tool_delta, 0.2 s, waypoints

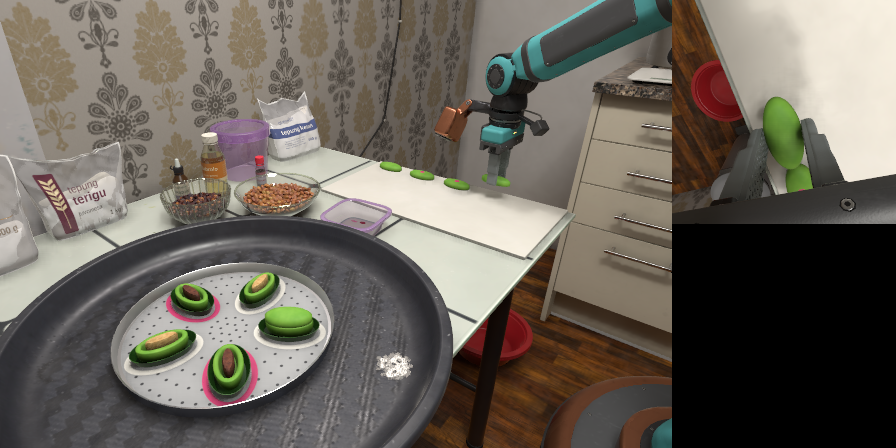R 356 390 961, 0 100 1, -70 1 -72, 31. Camera 449, -1 46 89, 100 2 0

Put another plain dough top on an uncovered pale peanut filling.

R490592462499500482497
